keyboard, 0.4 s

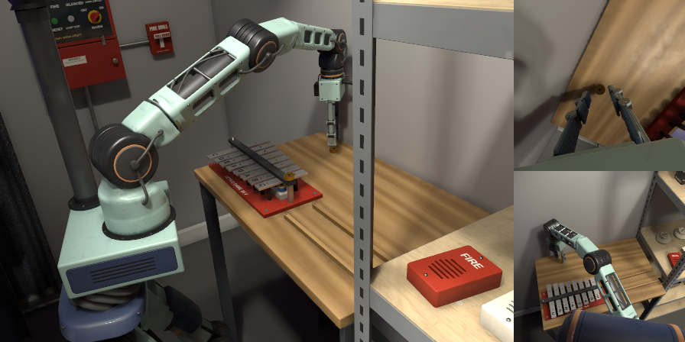R 181 522 1272, 0 100 0, -31 0 -95, 43. Base. Camera 577, -4 44 90, 99 10 0

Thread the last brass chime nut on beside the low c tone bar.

> f23 s1
